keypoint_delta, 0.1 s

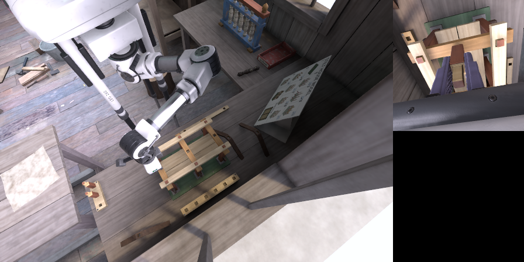R -203 689 188, 0 100 1, -53 -1 85, 19. Base. Camera 956, -6 90 43, 100 6 0

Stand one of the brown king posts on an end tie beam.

R500505500491500515509500485 B500500500
